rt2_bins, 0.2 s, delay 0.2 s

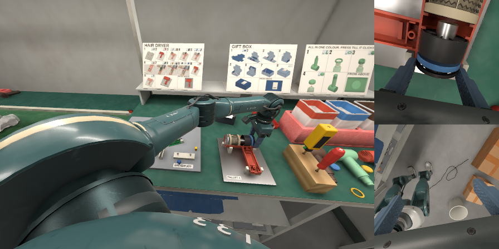R 281 -308 374, 0 0 -100, 0 -100 0, 110. L 625 155 72, 0 0 -100, 74 68 0, 63. Base. Head 47 39. Camera 88 62 521, 53 57 -63, 73 -68 0

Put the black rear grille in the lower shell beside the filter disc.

0 128 128 128 128 128 128 0 128 128 128 128 128 128 73 128 128 128 128 128
